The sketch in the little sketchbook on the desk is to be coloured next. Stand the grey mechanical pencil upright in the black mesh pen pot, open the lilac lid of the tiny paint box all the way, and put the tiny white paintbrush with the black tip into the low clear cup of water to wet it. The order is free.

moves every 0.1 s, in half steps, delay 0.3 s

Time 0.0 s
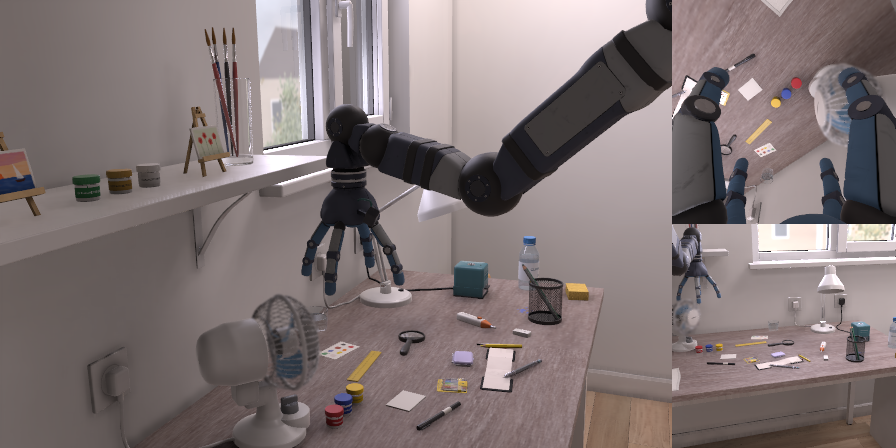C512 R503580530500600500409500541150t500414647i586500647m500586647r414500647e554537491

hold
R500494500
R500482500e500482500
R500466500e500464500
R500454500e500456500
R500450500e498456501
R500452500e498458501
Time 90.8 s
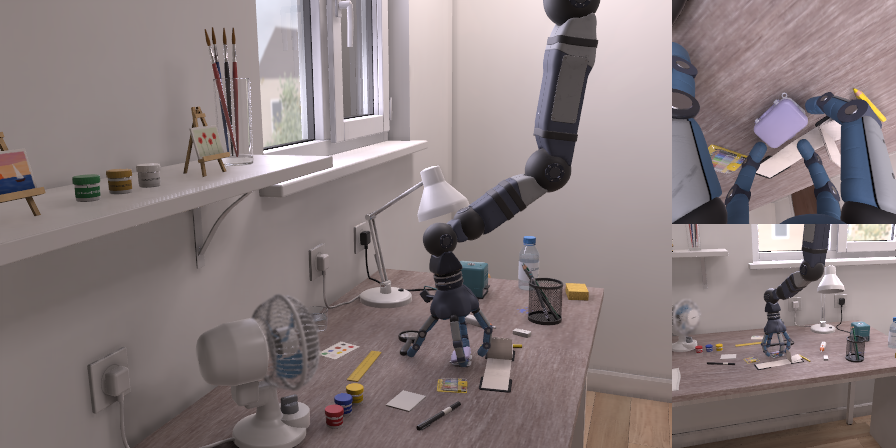C512 R563643591518598495595481477133t500387630i544500647m500535647r457499647e608548600

R504506499504500517500
R503502501502500511500
hold
R500500500501500502500
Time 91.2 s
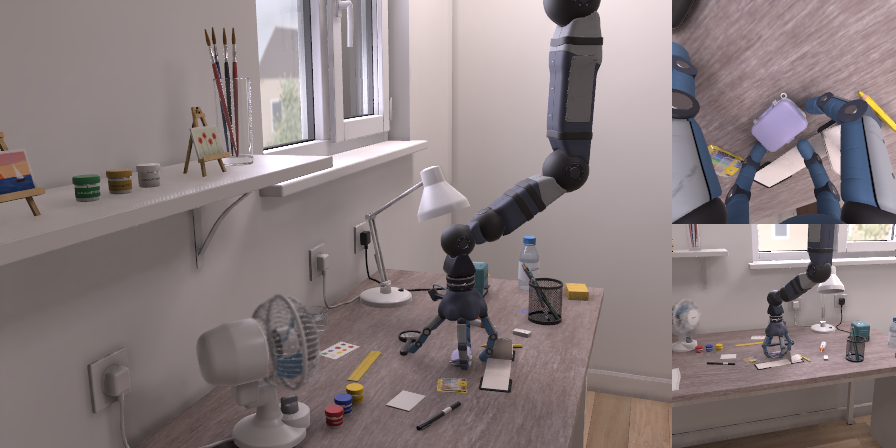C512 R564645591505600498597494477133t500387630i543500647m500535647r457499647e617548600

hold
hold
Ri492500500m500490500r508501499
Rm500488500
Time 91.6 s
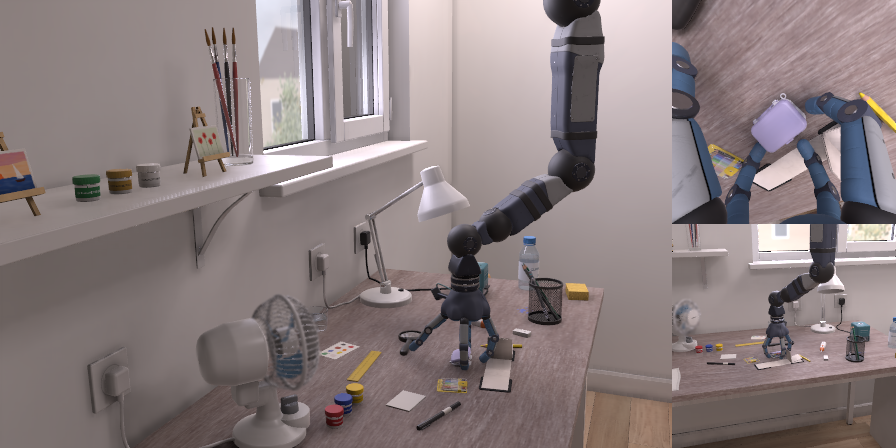C512 R564645591502600499597498477133t500387630i543500647m500535647r457499647e620548601

hold
Rr503500500
hold
Ri498500500
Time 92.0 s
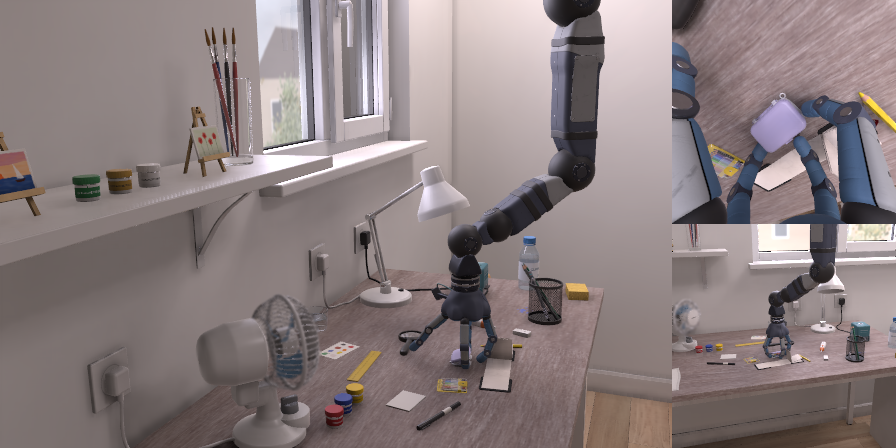C512 R564645591502600499597498477124t500387630i537500647m500527647r463500646e620548601

Ri497500500r502499500
Ri496500500r503499500
hold
Ri496501499r504499500
Rr504500499
Ri497501499
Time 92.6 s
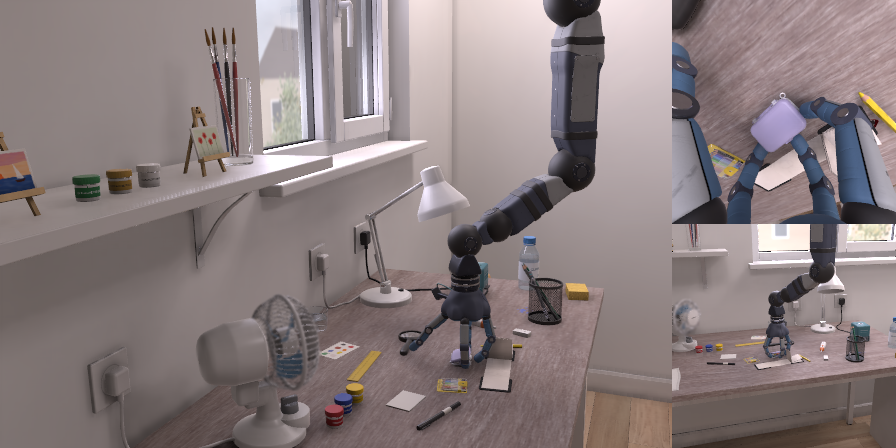C512 R564645591502600499597498477121t500387630i535500647m500524647r464500647e620548601

Rm500490500r504501498
Ri498499498m500483493
Ri499499498m500482491r502501498
Ri499498499m500482490r501501499
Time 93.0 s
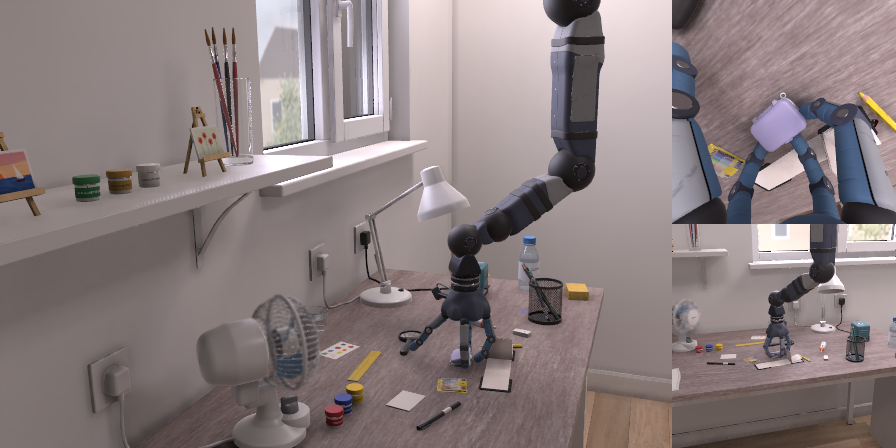C512 R564645591502600499597498477121t500387630i535501647m500524647r465500647e620548601

Ri500499500m500483489r499501501
Ri501500502m500484488r496501502
Ri502501503m500485487r495500503
Ri503501503m500487486r494499503
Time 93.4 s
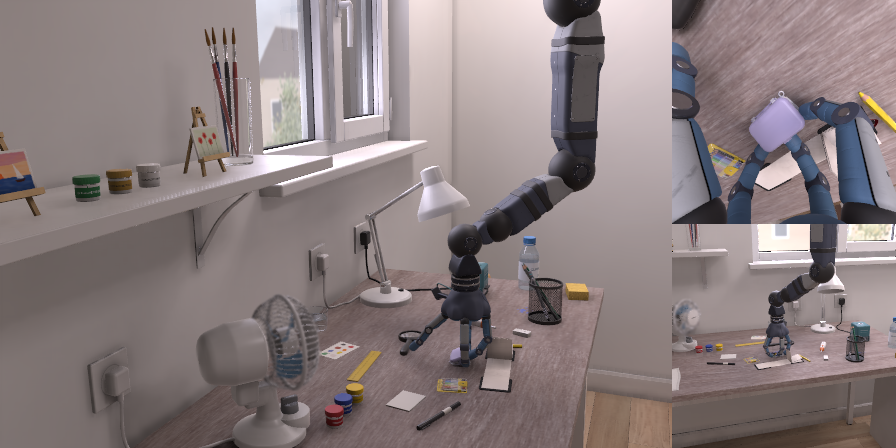C512 R564645591502600499597498477103t500387630i534499645m500505640r467500645e620548601

Ri502502502m500488486r496498503
Ri500502501m500492488r500499501
Ri498501498m500496491r504500498
Ri497500497m500498493r505499497
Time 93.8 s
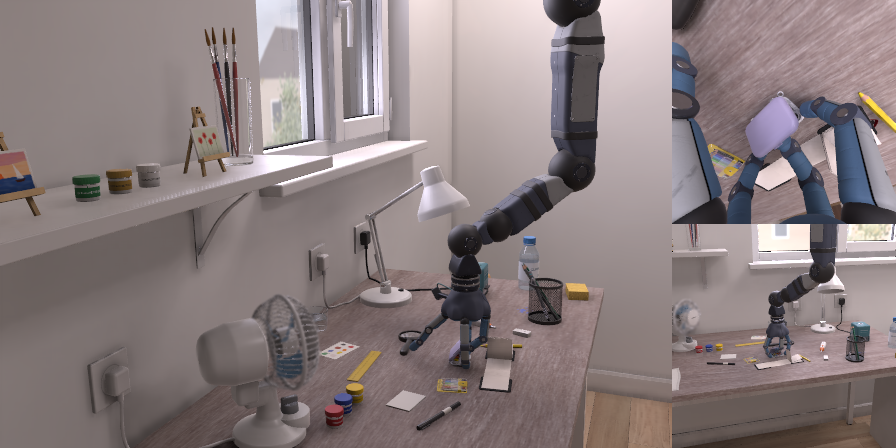C512 R564645591502600499597498477084t500387630i537500648m500486624r462501648e620548601

Ri498498497m500499493r504500497
Ri496497497m500499493r505500496
Ri494497497m500500493r506501496
Ri493498498m500500493r507501497
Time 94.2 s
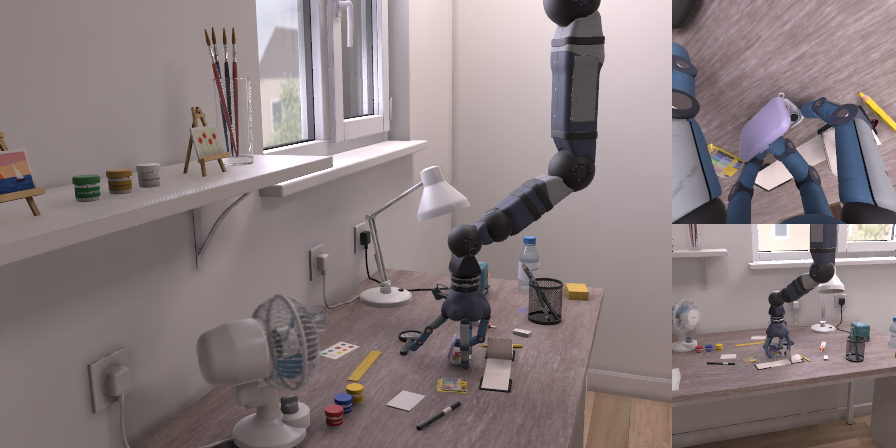C512 R564645591502600499597498477076t500387630i537501647m500479612r463500647e620548601

Ri493501499m500500494r506501500
Ri497503502m500501494r501500502
Ri498505503m500501494r500499503
Ri499506503m500501495r498498503
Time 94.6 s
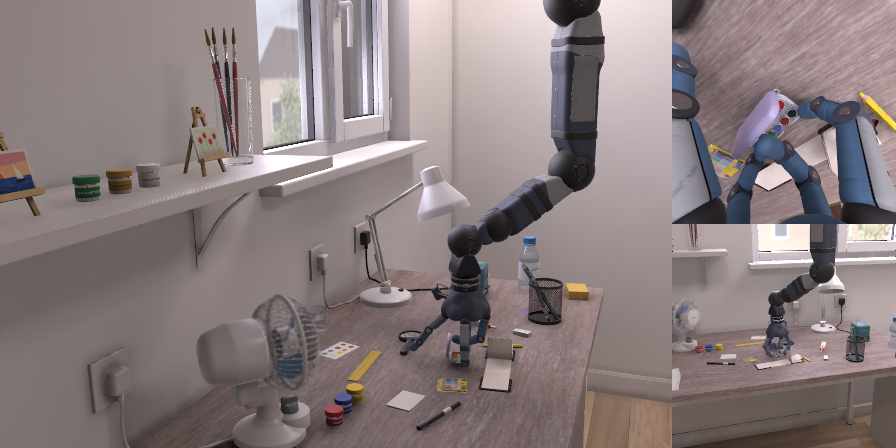C512 R564645591502600499597498477076t500387630i533498644m500478603r468500644e620548601

Ri503504503r496498503
Ri506500501r492498503
Ri507496499r490498503
Ri503495498r493499500
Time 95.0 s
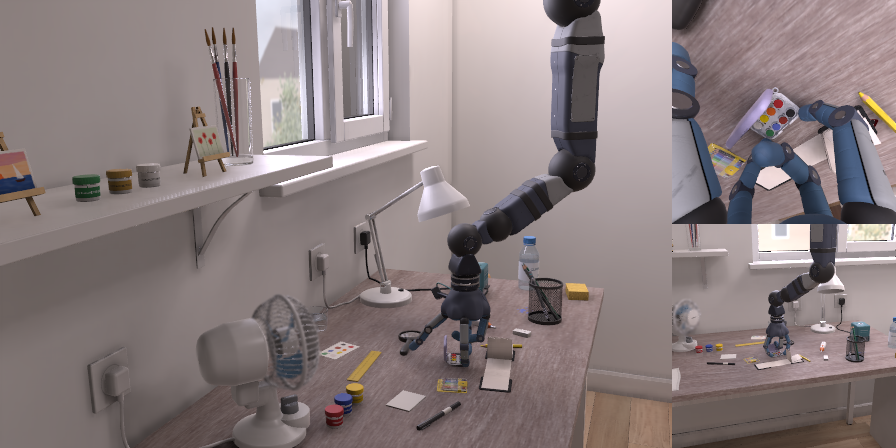C512 R564644591502600499597498477077t500387630i532503647m500479595r468500646e620548601

Ri500496498r499501498
Ri509499499r492500500
Rr494500500
Rr495501500
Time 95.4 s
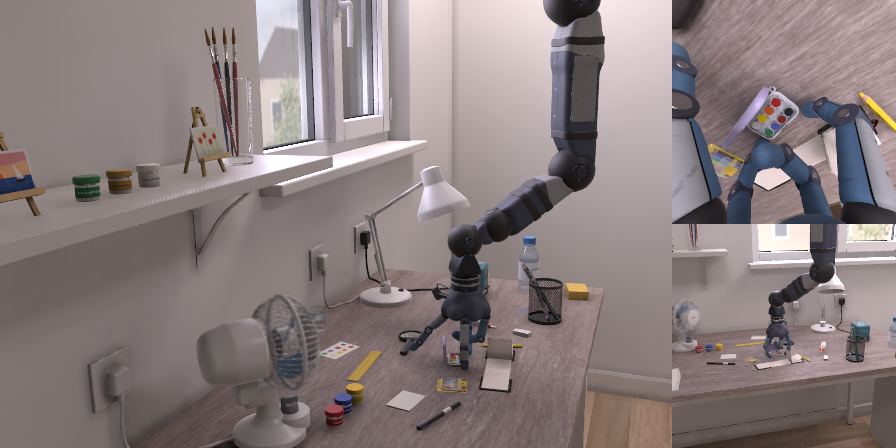C512 R564645591502600499597498477077t500387630i538501647m500479594r460499649e620548601

Rr498501499
Rr499501499
Rr499500499
hold
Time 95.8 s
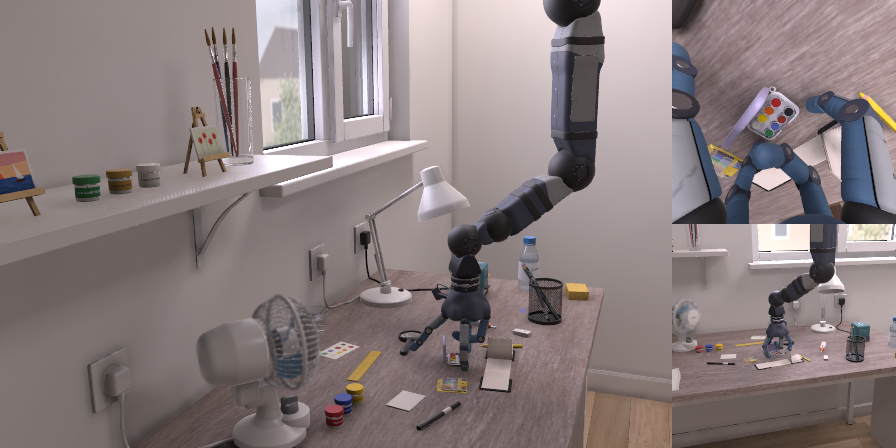C512 R564645591502600499597498477077t500387630i546499647m500479594r454499648e620548601

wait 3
R503482501500498500500
R504462499500496500500
R507448500501492502500
R506442498501492502500
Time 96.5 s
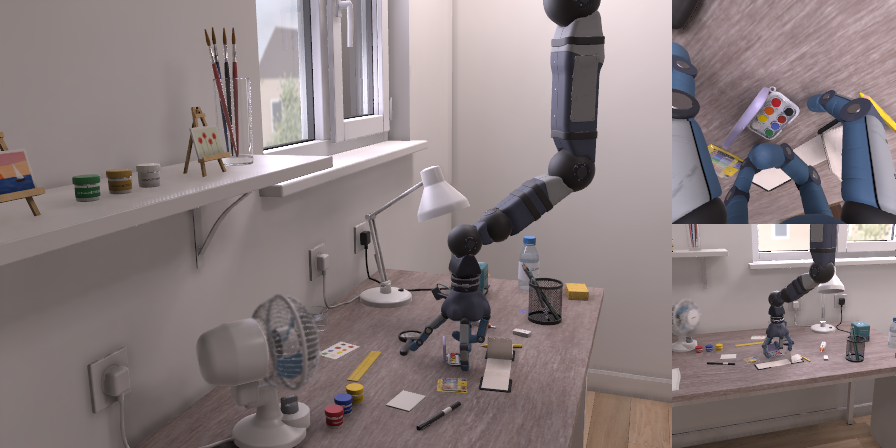C512 R564644591502600499597498477077t500387630i547500647m500479594r453500647e620548601

R506450498501494502500
R504464499501496502500
R503482501500498500500
hold
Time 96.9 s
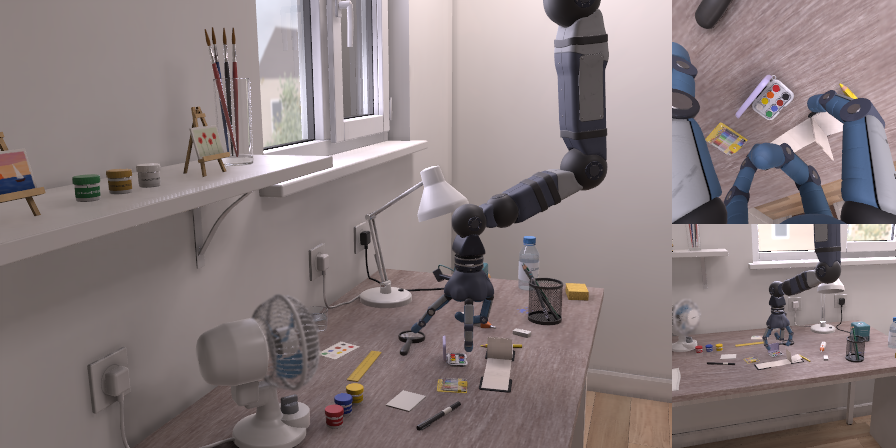C512 R565633591500600500598500482077t500387630i547500647m500479594r453500647e626547602

R500500500
hold
Rt500518512m500501509
Rt500532518m500506514
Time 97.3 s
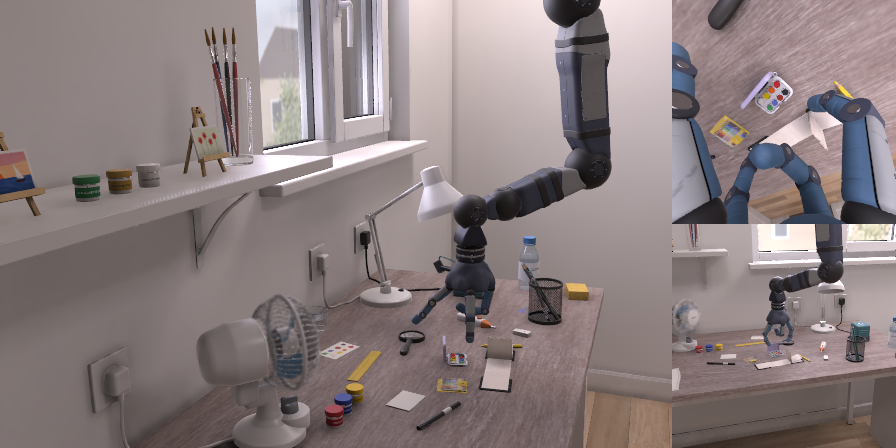C512 R566629591500600500599500483077t500387630i547500647m500479594r453500647e629547602

Rt500536517m500507515
Rt500538511m500509515
Rt500539505m500509514
Rt500536501m500507511
Rt500531499m500505509
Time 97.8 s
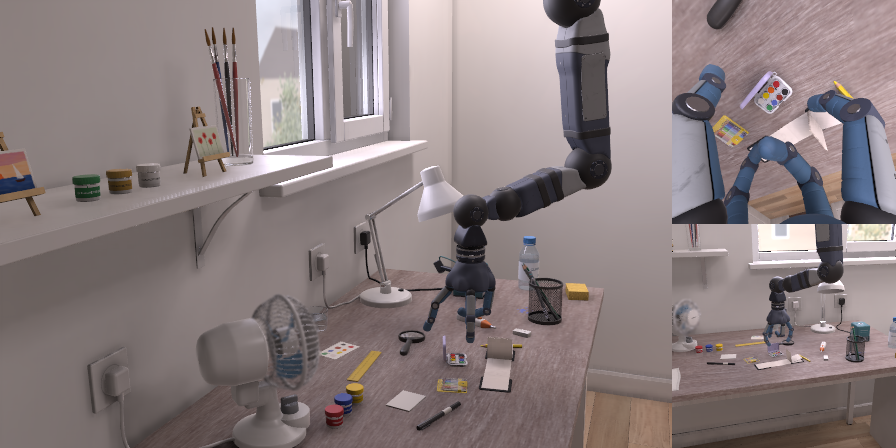C512 R566629591500600500599500483051t500416647i547500647m500484607r453500647e629547602

Rt500526497m500504507
Rt500524496m500503507
Rt500519496m500503507
Rm500503506
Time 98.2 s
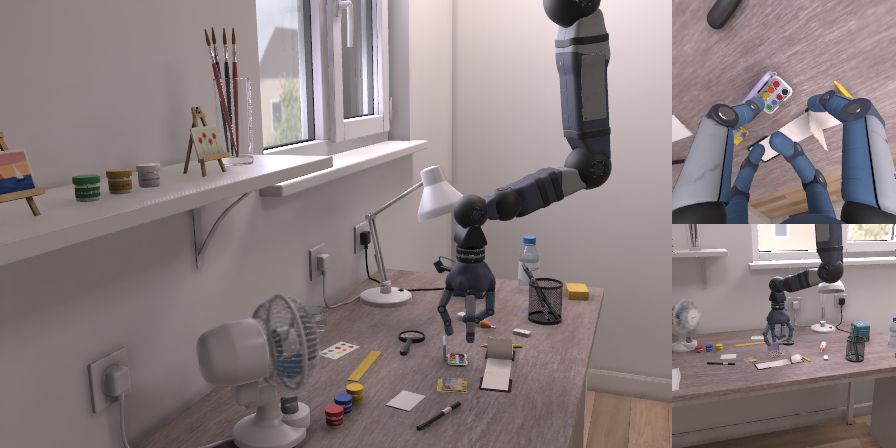C512 R566629591500600500599500483014t500463652i547500647m500492622r453500647e629547602

Rm500504506
Rt500502499m500504506
Rm500504506
Rm500504505
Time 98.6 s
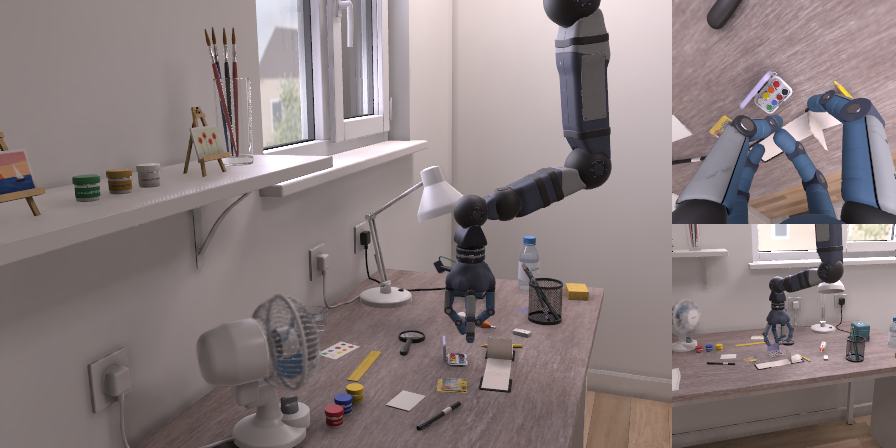C512 R566629591500600500599500483000t500488647i547500647m500496630r453500647e629547602

Rm500504505
Rm500504505
Rm500504505
Rm500505505
Rm500505505
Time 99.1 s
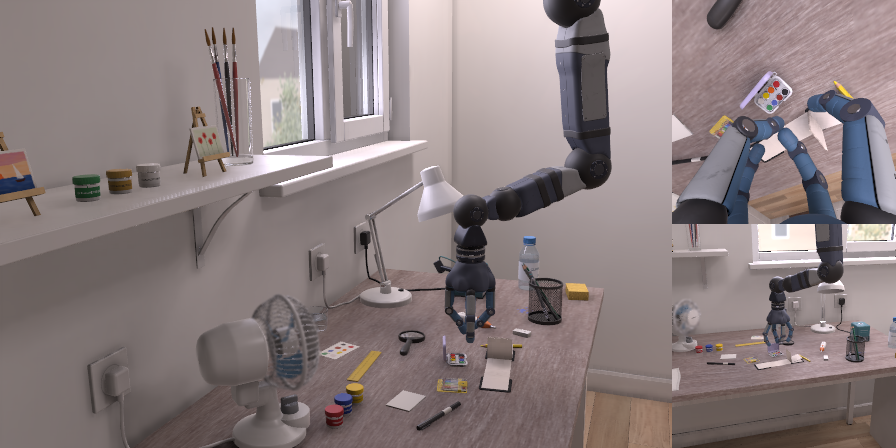C512 R566629591500600500599500483000t500489647i547500647m500502638r453500647e629547602

hold
hold
hold
R496518501501498509500
